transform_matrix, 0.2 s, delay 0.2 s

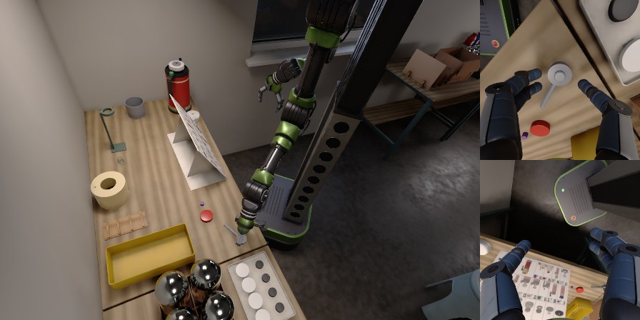R 223 -44 265, 0 0 -100, -94 33 0, 92, tips 0 -55 146, 12 54 147, -12 54 147. L 141 585 46, 0 0 -100, 3 100 0, 56, tips 0 37 145, 12 -36 147, -12 -35 147. Base. Camera 105 1073 1041, 13 -66 -74, -94 -31 11
right matrix: -0.330 -0.944 -0.001 0.223 -0.944 0.330 0.000 -0.044 0.000 0.001 -1.000 0.265; gripper: 0.092; thumb: 0.000 -0.055 0.146; index: 0.012 0.054 0.147; middle: -0.012 0.054 0.147
left matrix: -0.999 0.034 0.004 0.141 0.034 0.999 -0.003 0.585 -0.004 -0.003 -1.000 0.046; gripper: 0.056; thumb: 0.000 0.037 0.145; index: 0.012 -0.036 0.147; middle: -0.012 -0.035 0.147
base: 0.000 0.000 0.000

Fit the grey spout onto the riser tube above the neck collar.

right matrix: -0.330 -0.944 -0.001 0.223 -0.944 0.330 0.001 -0.044 -0.001 0.002 -1.000 0.265; index: 0.012 0.054 0.146
left matrix: -1.000 0.027 0.004 0.142 0.027 1.000 -0.003 0.585 -0.004 -0.003 -1.000 0.018; middle: -0.012 -0.036 0.147
